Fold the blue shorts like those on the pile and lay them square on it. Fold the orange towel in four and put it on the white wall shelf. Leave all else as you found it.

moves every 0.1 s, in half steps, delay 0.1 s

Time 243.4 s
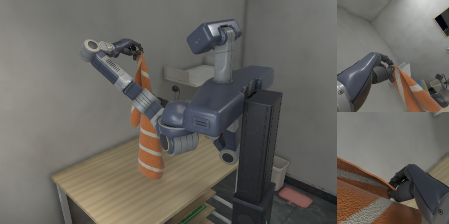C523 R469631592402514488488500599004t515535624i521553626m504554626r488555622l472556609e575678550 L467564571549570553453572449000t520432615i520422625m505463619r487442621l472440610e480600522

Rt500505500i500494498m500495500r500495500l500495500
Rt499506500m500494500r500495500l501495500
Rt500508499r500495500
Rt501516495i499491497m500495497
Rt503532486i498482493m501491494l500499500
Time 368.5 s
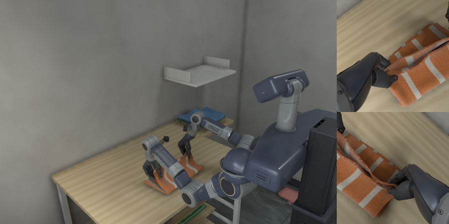C523 R525716602519590461420537547000t515537625i522551626m502549625r487547621l473549609e603687581 L487716560541590486556463426000t515460624i520444626m504446625r487451622l472450609e527696498

hold
L501500497
hold
hold
hold
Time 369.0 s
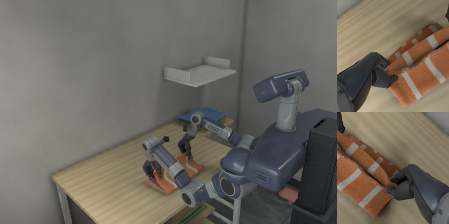C523 R525716602519590461420537547000t515537625i522551626m502549625r487547621l473549609e603687581 L487717560541590486556463426000t515460624i520444626m504446625r487451622l472450609e527696497

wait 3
R494498502 L496498498
R487498506500498500500 L490500499
R481500508499496498500 L487500502499498498500
R479502509 L487502502499496498500
R479502509501498497500 L486504500497496499500
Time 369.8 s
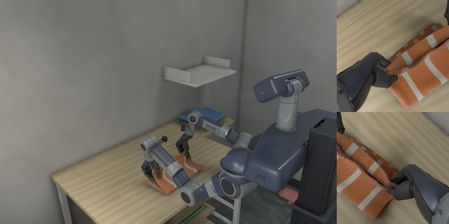C523 R521717604520590460419538545000t515537625i522551626m502549625r488547621l473549609e599683581 L484717561542590486557462427000t515460624i520444626m504446625r487451622l472450609e525694498

R479504509499496498500 L486504500
R478506507499496498500 L487504502499498498500
R481508508499498498500 L488508500499496498500
R484510505500498500500 L488510500499496498500
R488512503500496500500 L491512501500496500500t505464480i499523489m501511494
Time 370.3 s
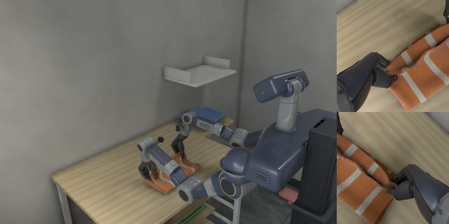C523 R515719606523589460419540542000t515537625i522551626m502549625r488547621l473549609e593677580 L480719562544589485558460430000t515460624i520444626m504446625r487451622l472450609e523692499

R489514502502496499500 L493512500500496500500t505463479
R491516501502496499500 L494514499500496500500t505464480
R494516502 L496514501t505463479
R497512502501498502500 L497512499500498500500t504469484i499520491m500510495
R498506501 L499506498t503477490i499515494m500507497
